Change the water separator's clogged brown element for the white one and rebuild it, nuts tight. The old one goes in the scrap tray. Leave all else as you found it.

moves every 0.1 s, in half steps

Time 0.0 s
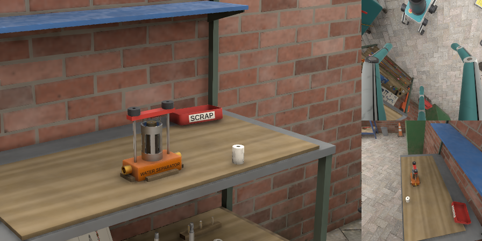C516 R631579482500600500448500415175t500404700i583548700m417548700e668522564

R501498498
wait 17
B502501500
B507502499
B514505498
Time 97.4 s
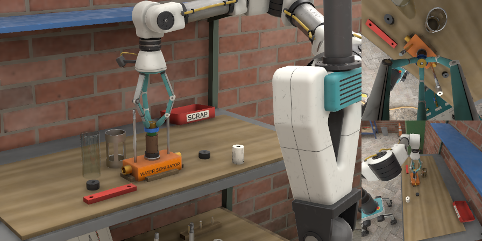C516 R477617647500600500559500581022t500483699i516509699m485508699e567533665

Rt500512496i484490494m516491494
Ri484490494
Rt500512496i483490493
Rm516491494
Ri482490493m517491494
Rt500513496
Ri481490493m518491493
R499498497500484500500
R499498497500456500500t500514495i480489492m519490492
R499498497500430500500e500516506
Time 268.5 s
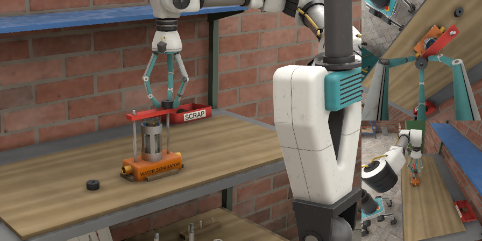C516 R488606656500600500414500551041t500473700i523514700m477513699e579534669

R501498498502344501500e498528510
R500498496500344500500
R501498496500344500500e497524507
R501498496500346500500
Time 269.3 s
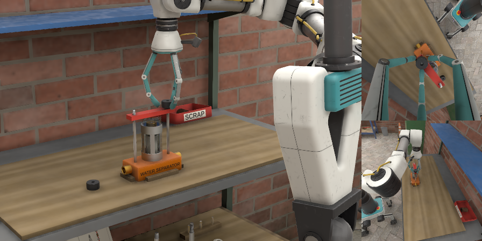C516 R488606656500600500463499407041t500473700i523514700m477513699e578542672

R501498498502344501500
R499498497500344500500e499516504
R499498497500344500500
R501498496500344500500
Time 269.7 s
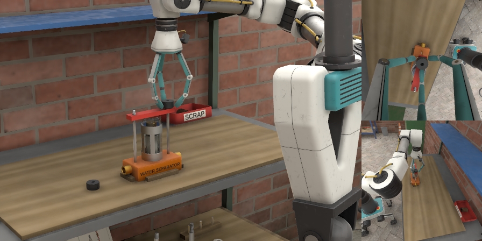C516 R488605656500600499547499412041t500473700i523514700m477513699e578545673

R501498496502344501500e498526506
R501498498500344500500
R501498498502348501500e497518503
R500496496500368500500
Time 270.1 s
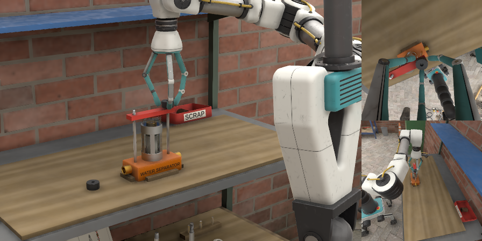C516 R488606656500600500598500478041t500473700i523514700m477513699e577549673

R500498496499394502500t500503500i497498500m502499500
R500496496499434502500t500506500i495497500m507496500
R501498498500466500500i495497500m504498500
Rt500506500i495497500m504498500
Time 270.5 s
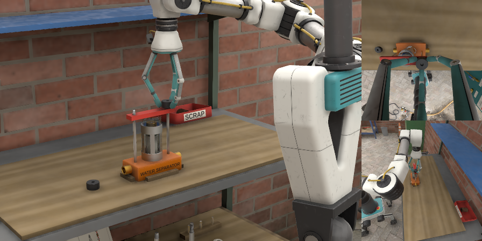C516 R488606656500600500599500516031t500478700i519511700m480511700e577550673

Rt500503499i497498499m503498499
Rt500508497i490494496m511494497
Rt500513495i484490493m517491494
Rt500515495i483489493m519490493
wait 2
R501496496500526500500
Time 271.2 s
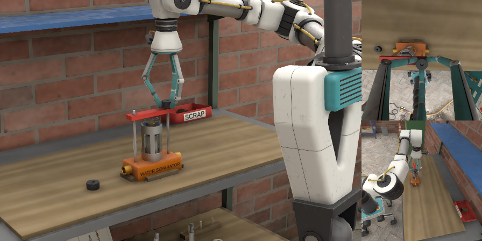C516 R488606656500600500599500516028t500480699i517510699m482510699e576550673

R501496496500554500500e506494500
R501496496500594500500
R501496496500624500500t500512497i485493495m514490495e507484499
R501498496500644500500t500511497i485495495m512489495
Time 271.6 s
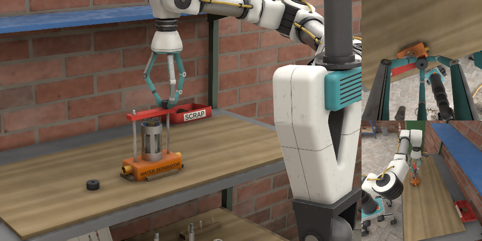C516 R488606656500600499594500465028t500480699i518509699m483512699e577549673

R501496498500652500500e505478498
R500498496501654498500
R500496496501656498500
R500498496501656498500e506482496
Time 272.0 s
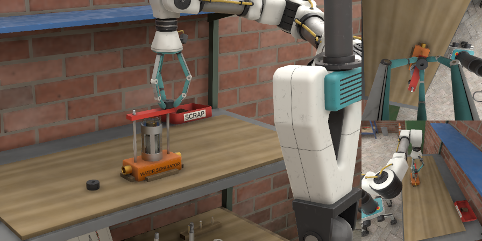C516 R488606656500600500535499406028t500480699i518510699m482511699e578546673

R500498496500656500500
R500496496500656500500
R499498497500656500500e506480496
R499496497500656500500t500512497i484493495m514489495
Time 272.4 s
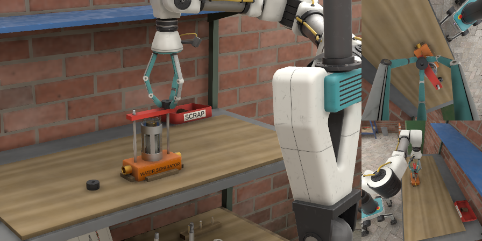C516 R488606656500600500451500413028t500480699i518510699m483511699e578543672

R499496497500656500500t500514496i482491494m515488494
R499498497500656500500t500515495i480490493m518487493e502480494
R499498497500656500500t500517494i479490492m519487492
R499496497500656500500t500516495m518487493e506472491
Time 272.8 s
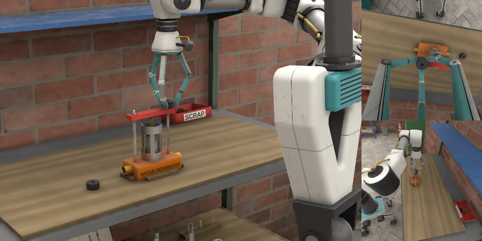C516 R488606656500600500402500481027t500480699i518511699m483510699e579539671

R499496497500654500500
R499496497500654500500
R499498497500656500500e503478493
R499498497500656500500
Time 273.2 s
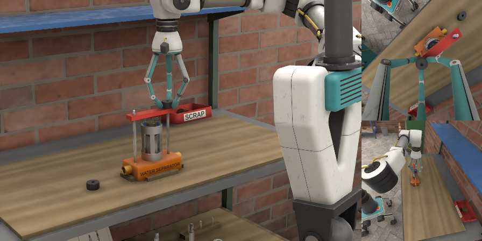C516 R488606656500600500422500562027t500480699i517511699m482509699e579535670

R499496497500656500500e504474491
R499496497500656500500
R501496498500656500500i481488493m520489493e503470488
R501498498500656500500
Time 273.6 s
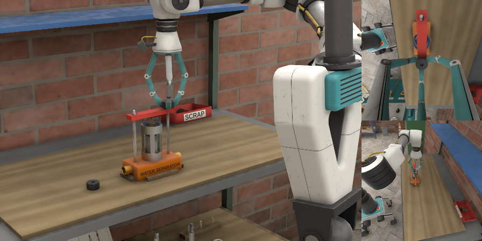C516 R488606656500600500497500600027t500480699i517511699m482509699e579530668

R501496498500652500500e501468486
R501498498500632500500
R501496498500606500500t500512497i485491495m515491495
R501496498500568500500t500504499i495497499m505497499
